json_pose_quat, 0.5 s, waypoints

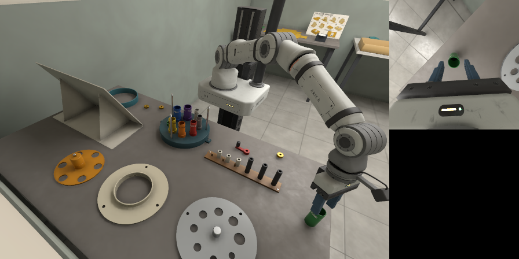R 540 603 93, 9 13 -99, 84 -55 1, 49. Base. Camera 989 458 578, -64 -44 -63, -60 80 5
{"arm": {"position": [0.540, 0.603, 0.093], "rotation": [0.035, -0.877, -0.474, -0.072], "gripper": 0.049}, "base": [0.000, 0.000, 0.000]}

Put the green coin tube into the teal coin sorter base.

{"arm": {"position": [0.540, 0.603, 0.071], "rotation": [0.035, -0.877, -0.474, -0.073]}}
